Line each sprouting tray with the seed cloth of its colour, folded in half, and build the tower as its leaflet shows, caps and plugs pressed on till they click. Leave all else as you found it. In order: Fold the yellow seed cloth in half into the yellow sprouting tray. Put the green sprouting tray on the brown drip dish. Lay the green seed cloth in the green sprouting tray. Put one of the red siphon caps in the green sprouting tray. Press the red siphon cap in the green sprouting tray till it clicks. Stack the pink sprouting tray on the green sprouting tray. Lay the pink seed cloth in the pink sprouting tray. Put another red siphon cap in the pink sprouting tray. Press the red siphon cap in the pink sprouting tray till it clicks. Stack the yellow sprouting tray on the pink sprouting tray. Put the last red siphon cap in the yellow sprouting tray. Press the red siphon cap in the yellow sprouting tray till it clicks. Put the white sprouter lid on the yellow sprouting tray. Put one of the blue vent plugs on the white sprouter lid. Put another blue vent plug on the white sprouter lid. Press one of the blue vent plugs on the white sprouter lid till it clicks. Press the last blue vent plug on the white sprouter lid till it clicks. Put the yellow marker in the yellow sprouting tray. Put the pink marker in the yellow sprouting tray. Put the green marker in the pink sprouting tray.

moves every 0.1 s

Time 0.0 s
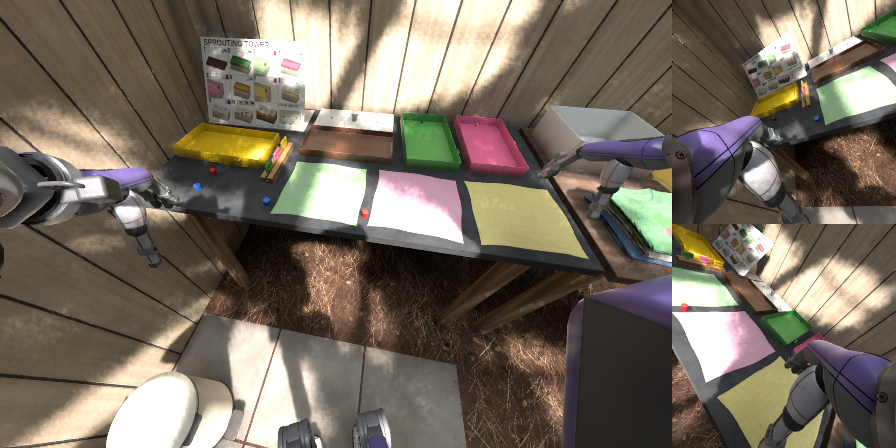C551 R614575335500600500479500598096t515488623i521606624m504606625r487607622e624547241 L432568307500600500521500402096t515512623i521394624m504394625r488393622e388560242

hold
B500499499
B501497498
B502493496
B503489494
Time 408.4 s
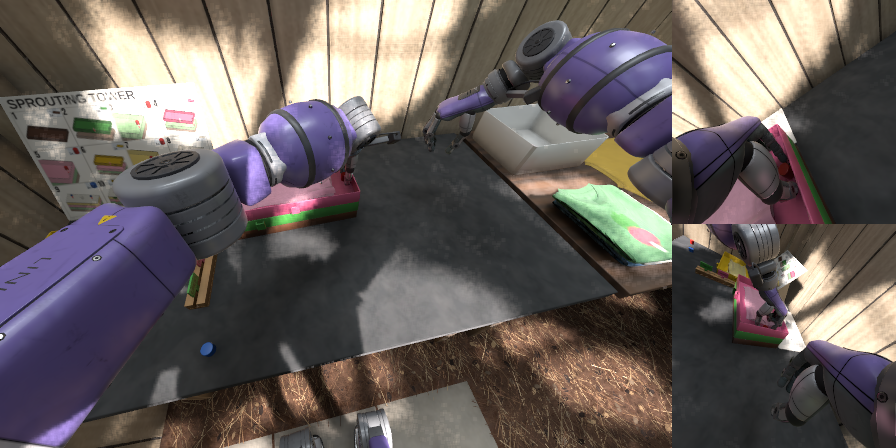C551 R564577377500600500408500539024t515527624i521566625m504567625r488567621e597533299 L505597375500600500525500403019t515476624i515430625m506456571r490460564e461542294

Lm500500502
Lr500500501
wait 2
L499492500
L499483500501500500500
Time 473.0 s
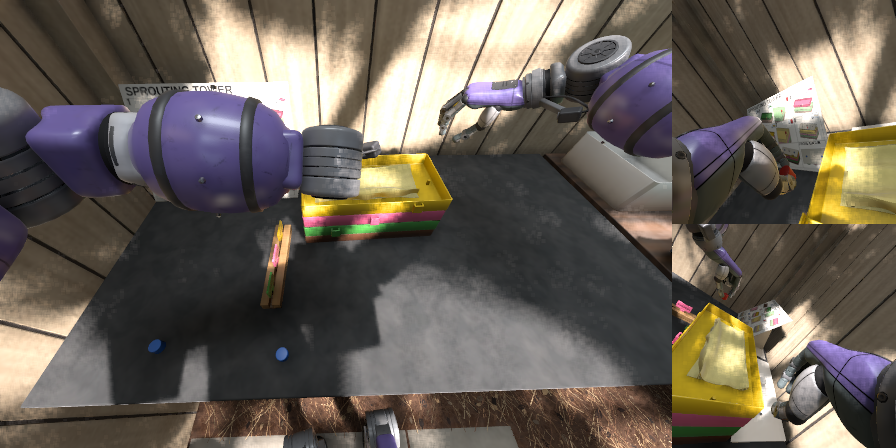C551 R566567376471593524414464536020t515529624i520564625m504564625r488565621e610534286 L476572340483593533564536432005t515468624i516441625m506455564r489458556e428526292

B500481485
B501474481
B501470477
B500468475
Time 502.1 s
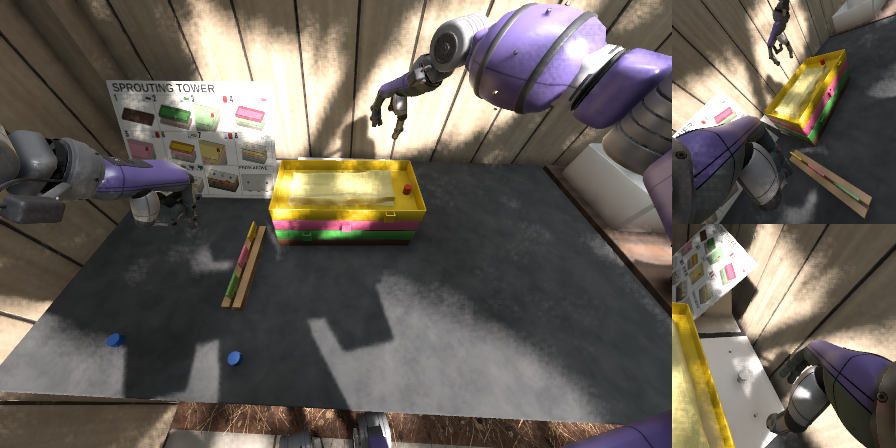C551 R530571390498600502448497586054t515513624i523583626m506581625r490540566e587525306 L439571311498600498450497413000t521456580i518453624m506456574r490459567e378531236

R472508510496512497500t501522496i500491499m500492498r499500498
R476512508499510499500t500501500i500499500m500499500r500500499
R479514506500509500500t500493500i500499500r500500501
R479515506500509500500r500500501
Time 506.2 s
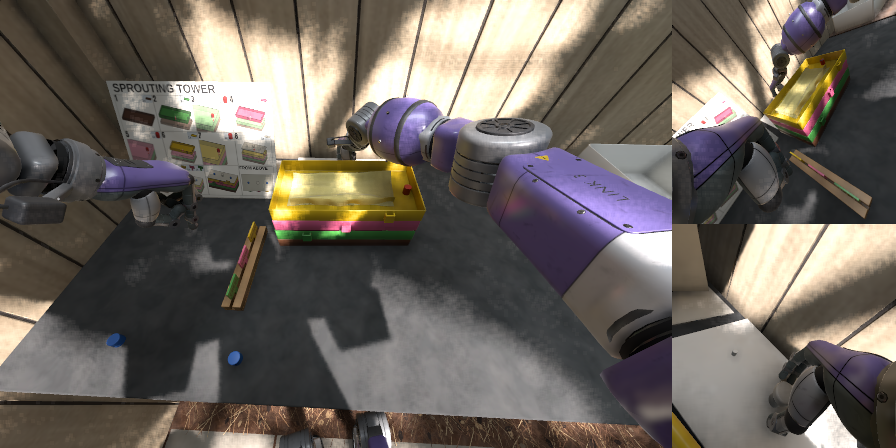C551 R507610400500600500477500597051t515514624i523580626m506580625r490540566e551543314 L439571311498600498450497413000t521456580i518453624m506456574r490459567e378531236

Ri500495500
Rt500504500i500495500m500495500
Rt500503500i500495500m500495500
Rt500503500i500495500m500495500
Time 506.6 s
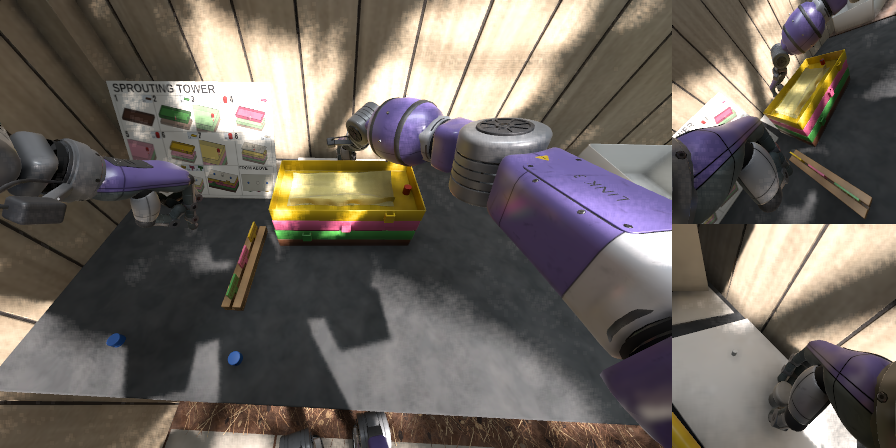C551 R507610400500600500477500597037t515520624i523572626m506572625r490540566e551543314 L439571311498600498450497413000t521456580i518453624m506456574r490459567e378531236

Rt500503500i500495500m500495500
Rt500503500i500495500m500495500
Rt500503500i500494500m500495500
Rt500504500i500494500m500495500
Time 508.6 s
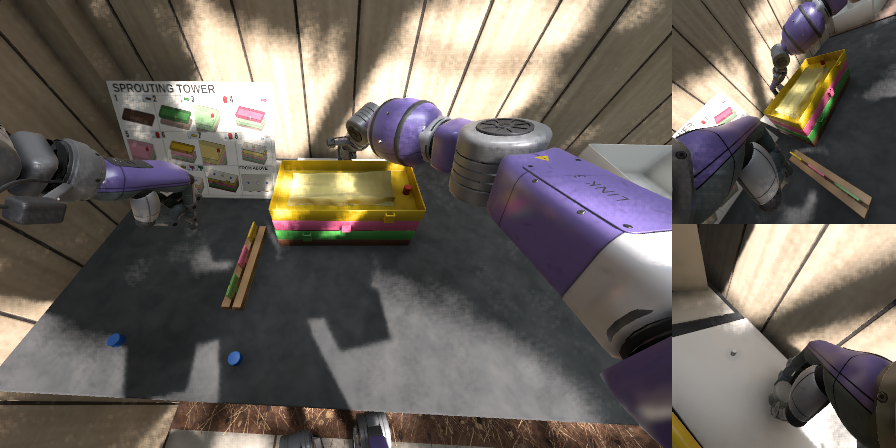C551 R507610400500600500477500597016t515528624i524560626m506557625r490542558e551543314 L439571311498600498450497413000t521456580i518453624m506456574r490459567e378531236

hold
R500498500i497486495r500501499
R500496500
R500493500
R500492500
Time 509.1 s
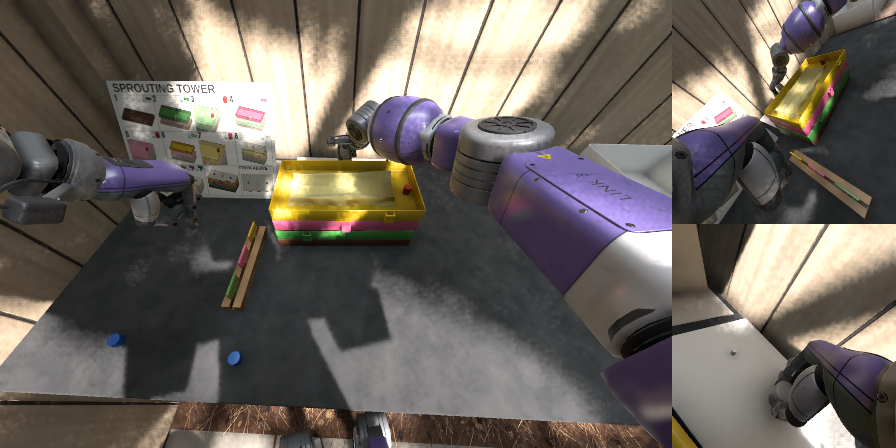C551 R507609400500600500477500597015t515528624i524560626m506557625r490543556e551542315 L439571311498600498450497413000t521456580i518453624m506456574r490459567e378531236

R500491500t502525491i498484494r500501499
R500490499t503529489i497483493m500488493
R500493500t503531488i497481493m500486493
Rt504532487i496481492m499485492
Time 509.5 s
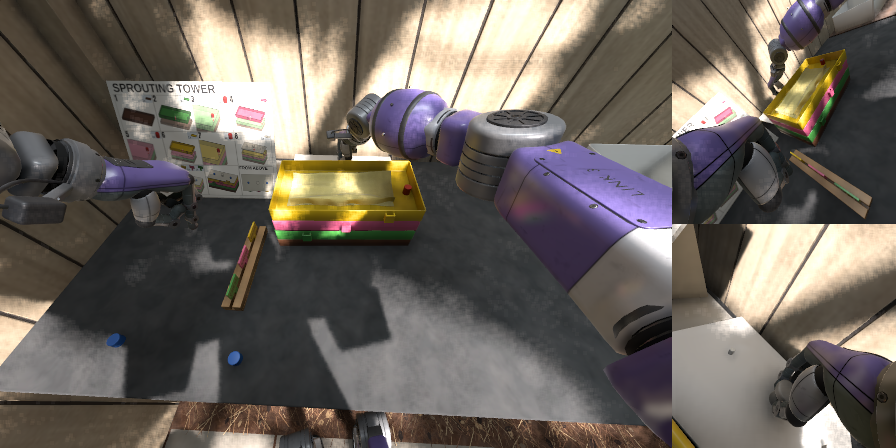C551 R507605400500600500477500597013t514530623i524559625m506557624r490543555e553541315 L439571311498600498450497413000t521456580i518453624m506456574r490459567e378531236

Rm499486493
Ri494479491m499491495
R500499499t507527488i493476489m501498499
Rt508526489i493475489m500501502e500496502
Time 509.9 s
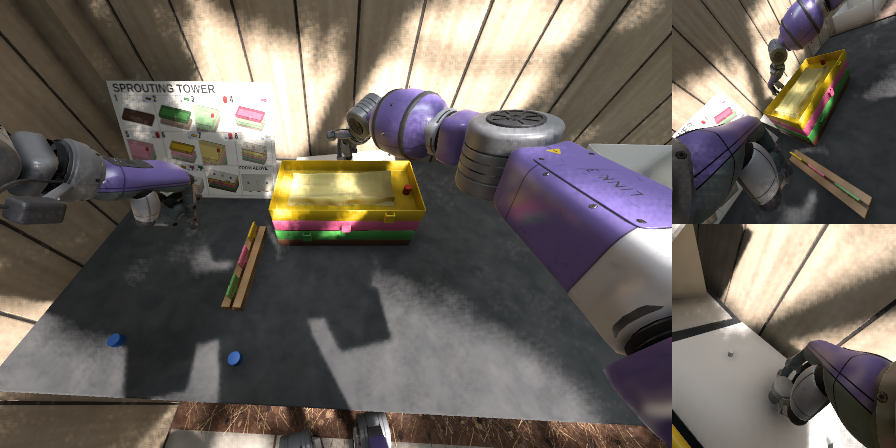C551 R507606400500600500477500597004t511535622i526562626m505547620r490544555e553541315 L439571311498600498450497413000t521456580i518453624m506456574r490459567e378531236

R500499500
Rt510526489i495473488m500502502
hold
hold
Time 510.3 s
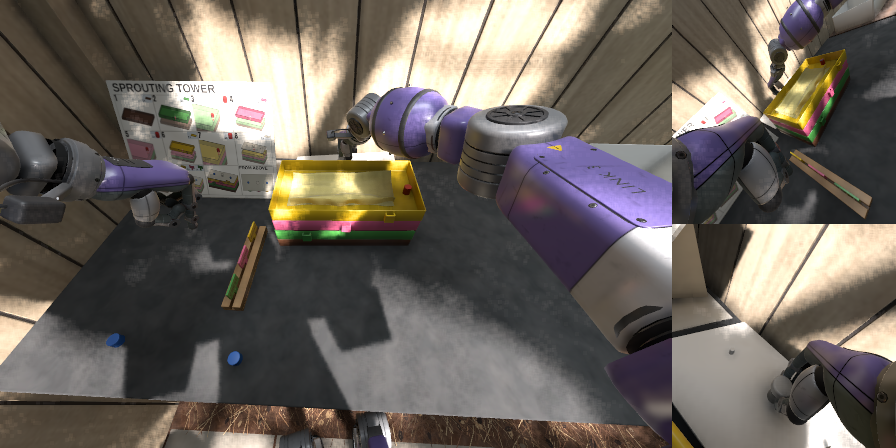C551 R507605400500600500477500597006t514535622i522562626m505549622r490544555e553540315 L439571311498600498450497413000t521456580i518453624m506456574r490459567e378531236

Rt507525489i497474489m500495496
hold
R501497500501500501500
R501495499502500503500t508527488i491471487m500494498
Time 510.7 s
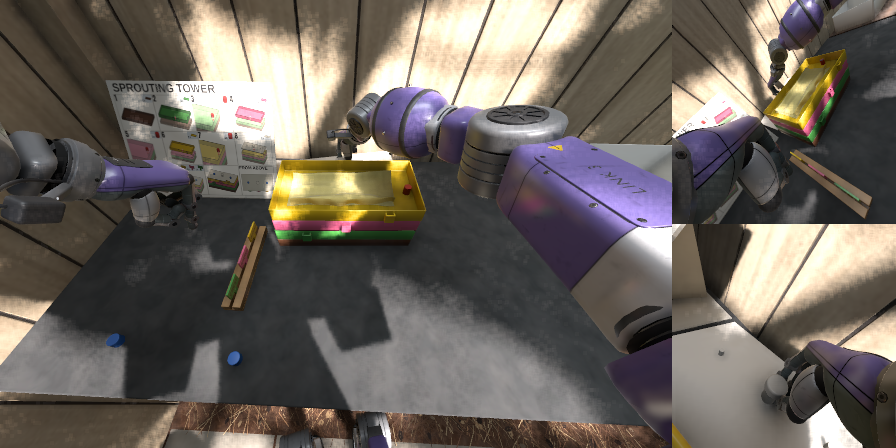C551 R507605400499600501477499597000t517544619i525550622m506546619r490544555e553539315 L439571311498600498450497413000t521456580i518453624m506456574r490459567e378531236

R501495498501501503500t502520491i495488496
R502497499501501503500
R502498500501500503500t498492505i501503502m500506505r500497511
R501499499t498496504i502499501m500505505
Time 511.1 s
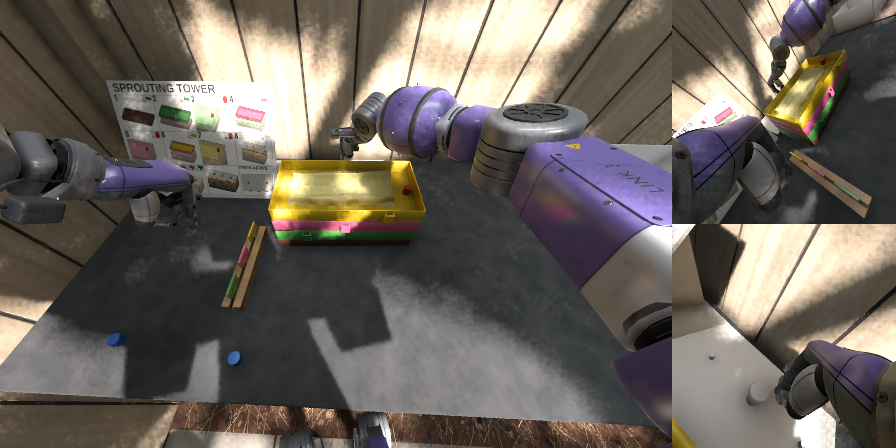C551 R507603400495600503478496597000t517544621i521552625m506545621r490542557e557539315 L439571311498600498450497413000t521456580i518453624m506456574r490459567e378531236

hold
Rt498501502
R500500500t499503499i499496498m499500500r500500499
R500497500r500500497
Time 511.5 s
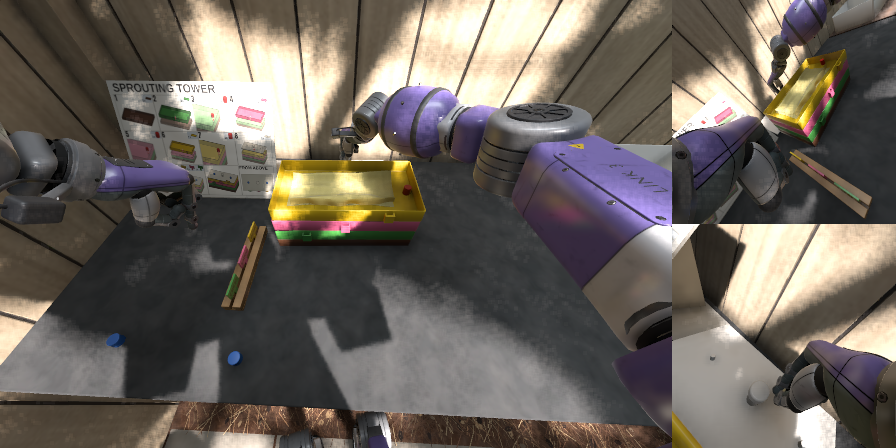C551 R507603399494600503478496597000t516541625i524552626m506549625r490540566e558539315 L439571311498600498450497413000t521456580i518453624m506456574r490459567e378531236

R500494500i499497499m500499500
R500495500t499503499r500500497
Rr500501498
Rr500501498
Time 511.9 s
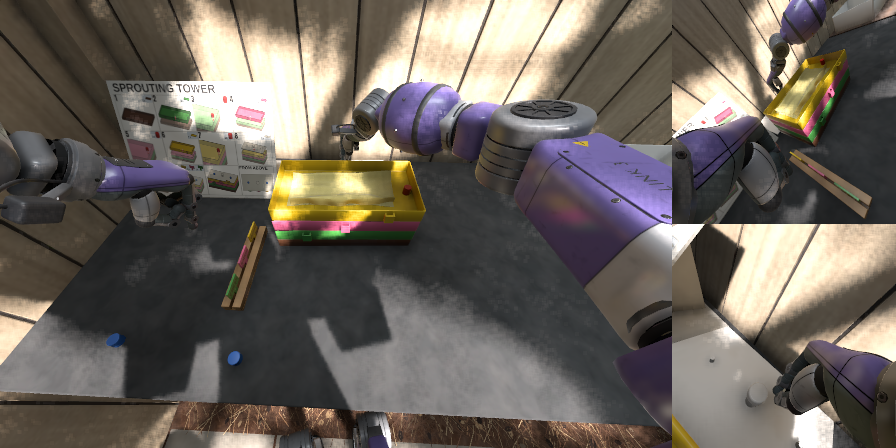C551 R507601399494600503478496597000t516542624i523551626m506548625r490541562e558538315 L439571311498600498450497413000t521456580i518453624m506456574r490459567e378531236

Ri500497499
Rr500500499
R498500500500501500500t499498500i500502500m500505500r500499500
R496499499500502499500t499486501i501514501m501517501r500499503
R495499498499502498500t499477501i501523500m501526501r500499505
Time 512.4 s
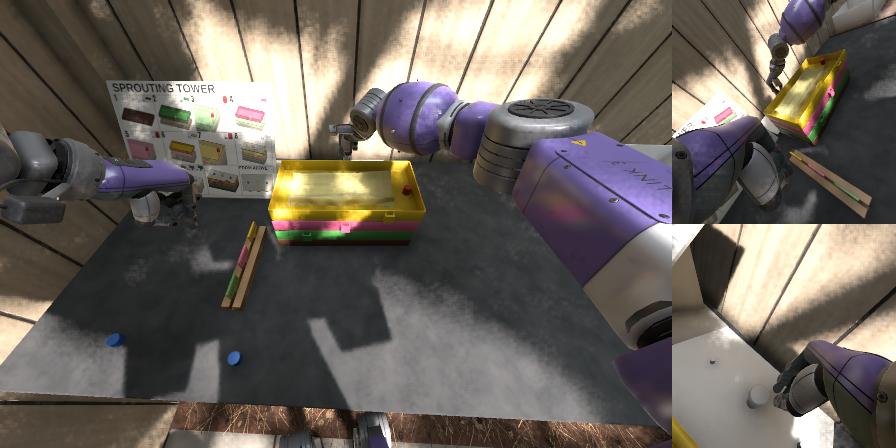C551 R506601399495600503480497598008t515535625i524558626m507558625r490540563e558538315 L439571311498600498450497413000t521456580i518453624m506456574r490459567e378531236

R494500498499503499500t499477500i500523499m500524500
R494500499500503499500i499515499
R494499499500502499500m499506500
R494499498499502499500
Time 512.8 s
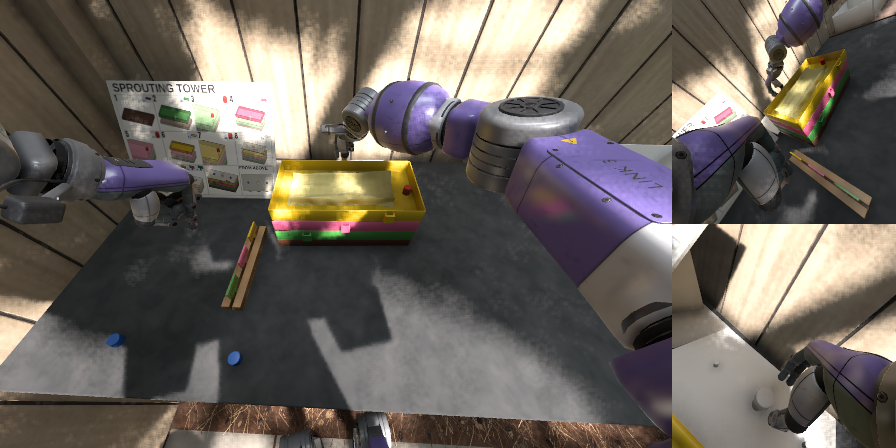C551 R504601398497600502483498599045t515517624i524577625m506577625r490540566e555537315 L439571311498600498450497413000t521456580i518453624m506456574r490459567e378531236

R495499499499503499500
R494500499499503498500
R494500498499503498500
R494499498
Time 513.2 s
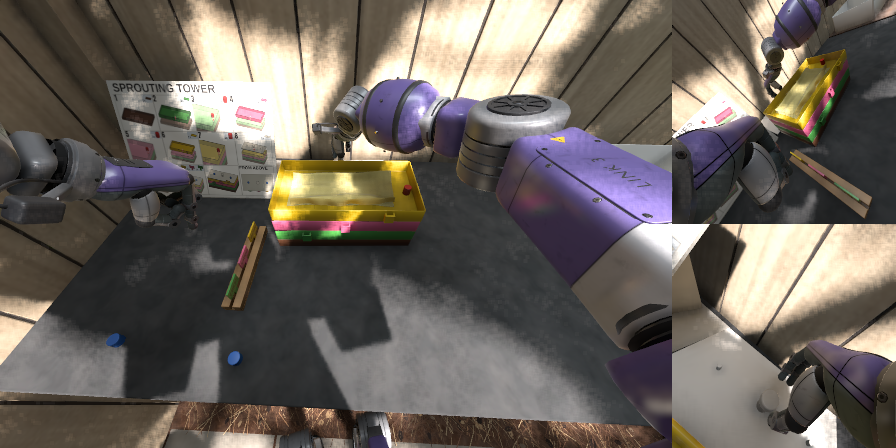C551 R502601398499600501487499599046t515516624i524577625m506578626r490540566e551537315 L439571311498600498450497413000t521456580i518453624m506456574r490459567e378531236

R494499498500502499500
R497500499500502499500
hold
hold
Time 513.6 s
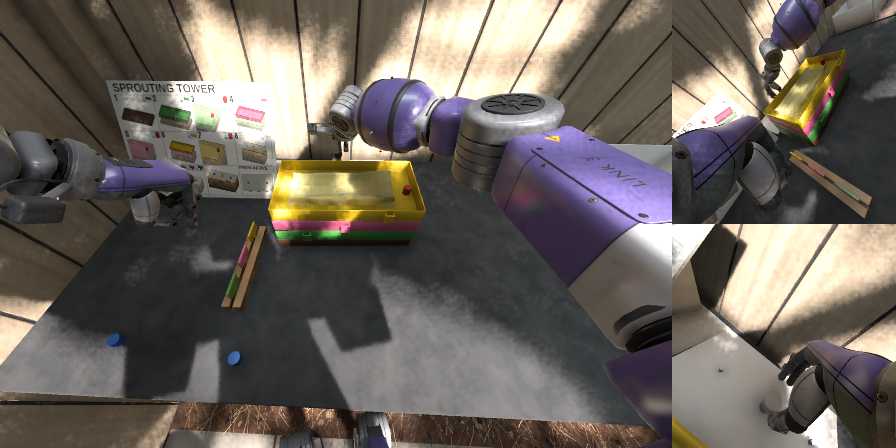C551 R500601397500600500489500599046t515516624i524577625m506578626r490540566e550537316 L439571311498600498450497413000t521456580i518453624m506456574r490459567e378531236

R500503500
R500506500
R499508500
R499507500
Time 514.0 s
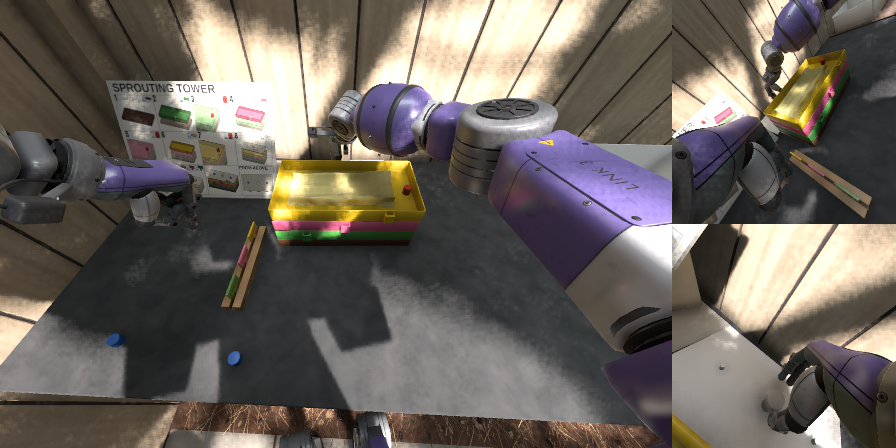C551 R500603397500600500489500599046t515516624i524577625m506578626r490540566e549538315 L439571311498600498450497413000t521456580i518453624m506456574r490459567e378531236

R500507500
R500507500
R500504500499500500500
R500501500
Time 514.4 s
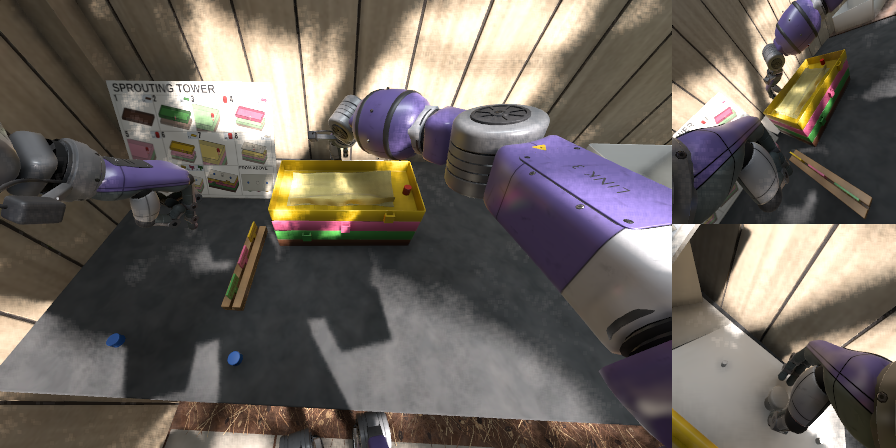C551 R500605397500600500489501599046t515516624i524577625m506578626r490540566e548539315 L439571311498600498450497413000t521456580i518453624m506456574r490459567e378531236

hold
hold
R500501500
R500503500
R500505500
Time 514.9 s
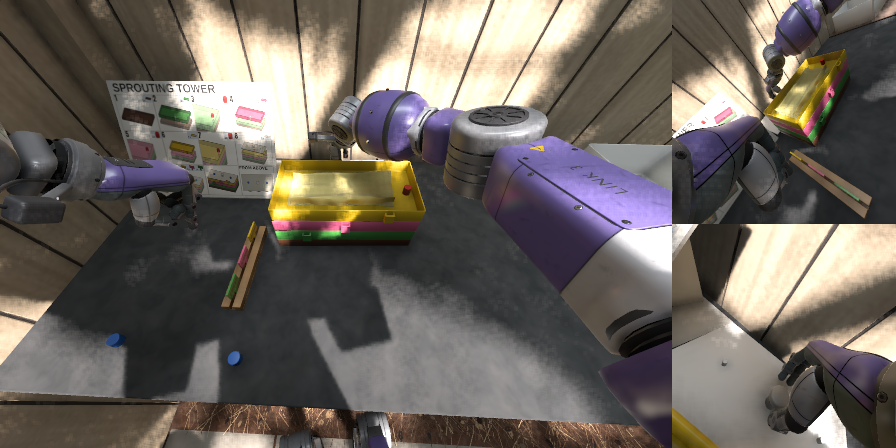C551 R500606397500600499489501599046t515516624i524577625m506578626r490540566e548540315 L439571311498600498450497413000t521456580i518453624m506456574r490459567e378531236

R500506500
R500505500
R500505500
R500505500
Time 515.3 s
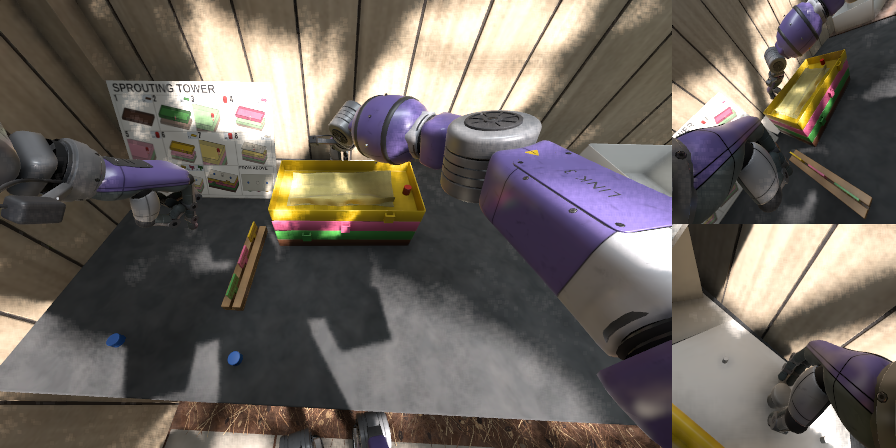C551 R500608397500600500489501599046t515516624i524577625m506578626r490540566e547541315 L439571311498600498450497413000t521456580i518453624m506456574r490459567e378531236

R499506500501500500500
R499506500
R500505500
R501504500
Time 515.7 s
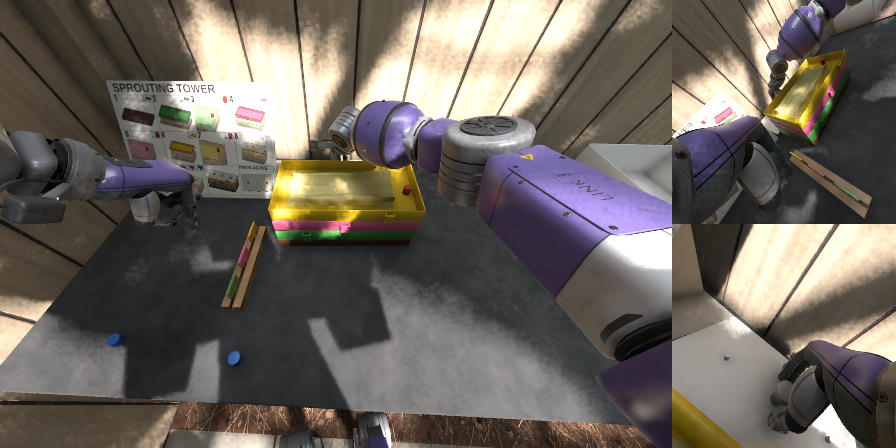C551 R500611397500600500489500599046t515516624i524577625m506578626r490540566e546543315 L439571311498600498450497413000t521456580i518453624m506456574r490459567e378531236

R500502500
hold
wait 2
Rt500506500i500494500m500494500
Rt500512500i500489500m500488500
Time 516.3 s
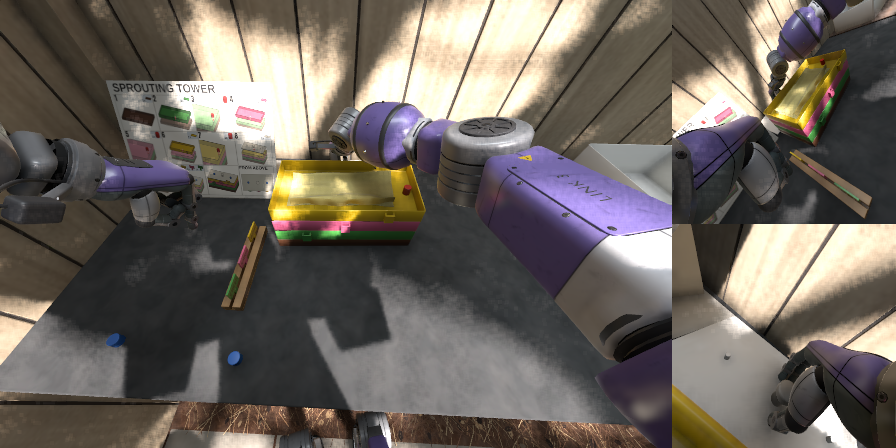C551 R500611397500600500489500599046t515516624i524577625m506577626r490540566e546543314 L439571311498600498450497413000t521456580i518453624m506456574r490459567e378531236

Rt500512500i500488500m500487500
Rt500511500i500488500m500488500
Rt500508500i500494500m500494500
Rt500499500i500496500m500496500
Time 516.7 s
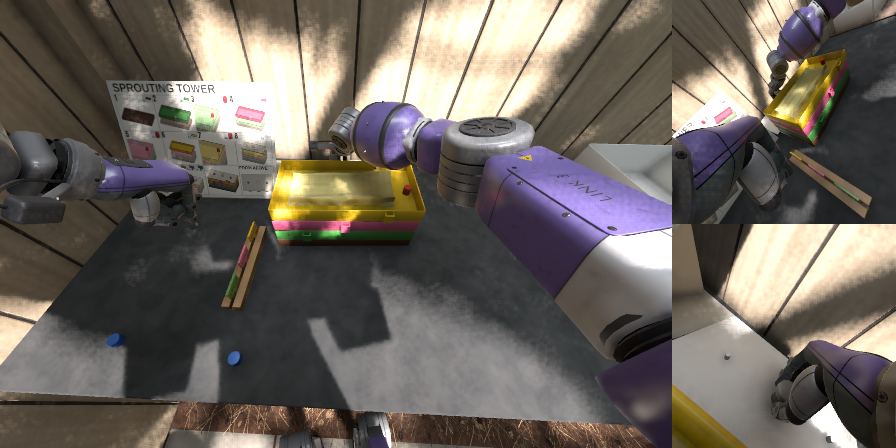C551 R500611397500600500489500599019t515529624i524563626m506563626r490540566e546543314 L439571311498600498450497413000t521456580i518453624m506456574r490459567e378531236

Rt501503499i500499499m500498499
Rt501510496i499495498m500495497r500500497
Rt502519494i498492497m500492496
Rr500500497
Ri499491497m500491496r500500497
